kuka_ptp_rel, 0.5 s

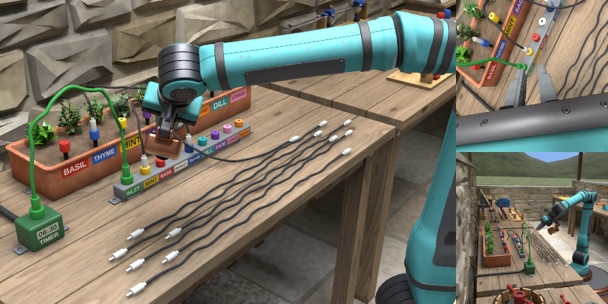R joints -42 -10 110 -42 69 -73, 558 258 1021, 60 -31 -74, -70 -65 -30, 19. Camera -297 969 1527, 61 -65 -46, -72 -69 1

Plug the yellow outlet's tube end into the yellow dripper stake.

PTP_REL {A1 1.24, A2 -0.36, A3 -6.44, A4 1.67, A5 8.63, A6 14.94}
